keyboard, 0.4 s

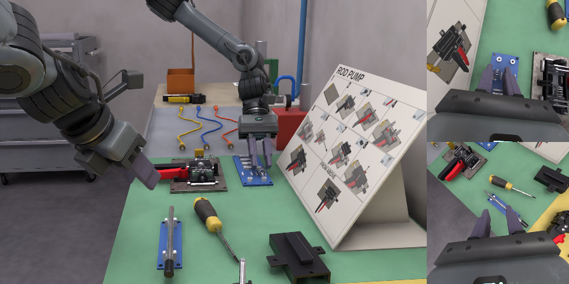R -115 244 587, 37 77 53, 82 0 -58, 36. L 117 352 926, 5 77 -64, -100 0 -8, 25. Base. Camera 388, 0 31 95, 100 0 0

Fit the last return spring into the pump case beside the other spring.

L> f6 x25
